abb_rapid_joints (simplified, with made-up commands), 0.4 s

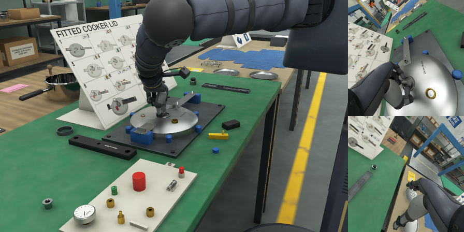R joints 92 102 -83 124 -100 64 -155, 417 -437 254, 0 0 -100, 100 0 0, 96, tips 15 -12 123, 21 106 124, 4 106 125, -13 107 122, -28 104 102. L joints 87 67 -117 109 100 -29 -34, 454 240 47, -1 1 -100, -45 89 1, 12, tips 18 -27 106, 17 -66 108, 7 -43 74, -10 -41 66, -21 -39 59. Torso joints 755. Camera -138 1005 457, 53 -75 -39, -82 -58 -1
T_ROB_R: MoveAbsJ [92.0,101.8,-83.0,124.3,-100.3,63.6,-154.7], v10, fine, tool0;
T_ROB_R: g_MoveTo 96.0;
T_ROB_R: Set_thumb [14.9,-12.0,123.1];
T_ROB_R: Set_index [21.1,105.6,124.2];
T_ROB_R: Set_middle [3.9,106.3,125.3];
T_ROB_R: Set_ring [-12.5,106.7,121.6];
T_ROB_R: Set_little [-28.2,104.4,102.2];
T_ROB_L: MoveAbsJ [87.1,66.7,-117.0,109.2,100.2,-29.1,-33.5], v10, fine, tool0;
T_ROB_L: g_MoveTo 12.4;
T_ROB_L: Set_thumb [17.7,-27.5,106.0];
T_ROB_L: Set_index [17.3,-66.4,107.5];
T_ROB_L: Set_middle [6.6,-43.4,74.2];
T_ROB_L: Set_ring [-10.2,-40.8,65.6];
T_ROB_L: Set_little [-21.3,-39.2,59.2];
Set_torso [755.2];

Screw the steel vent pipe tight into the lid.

T_ROB_R: MoveAbsJ [91.9,101.7,-83.1,124.2,-100.4,63.5,-154.6], v10, fine, tool0;
T_ROB_L: MoveAbsJ [78.4,70.3,-108.8,118.1,56.5,-30.8,23.5], v100, fine, tool0;
T_ROB_L: g_MoveTo 12.8;
T_ROB_L: Set_thumb [17.6,-27.5,106.0];
T_ROB_L: Set_index [17.1,-66.3,107.4];
T_ROB_L: Set_middle [6.6,-43.4,74.4];
T_ROB_L: Set_ring [-10.2,-40.7,65.3];
T_ROB_L: Set_little [-21.1,-39.3,59.2];
